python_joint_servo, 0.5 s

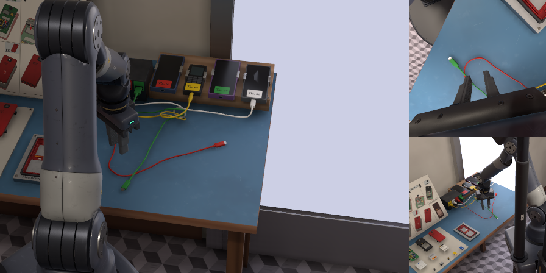R joints -38 31 103 0 47 -140, 359 239 75, -1 0 -100, 3 100 0, 27. Torso joints 517. Base. Camera -308 -680 1193, 52 50 -70, 70 -71 1
arm.servo_j([-0.671, 0.534, 1.792, 0.008, 0.822, -2.449])
arm.gripper.move(0.027)
torso.move(0.517)
base.move(0.000, 0.000, 0.000)

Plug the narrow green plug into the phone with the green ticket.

arm.servo_j([-0.597, 0.516, 2.001, 0.003, 0.633, -2.880])
